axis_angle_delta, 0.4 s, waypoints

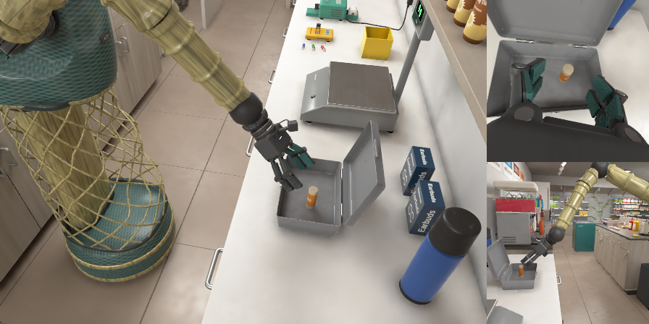R 895 -335 1010, 69 -19 -70, -26 -96 0, 83. Camera 886 -1044 1694, -15 72 -68, 98 21 1

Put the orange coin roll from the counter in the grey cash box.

position: -4.6 1.1 6.6; rotation: -0.49 0.83 -0.25 0.5; gripper: 11.2
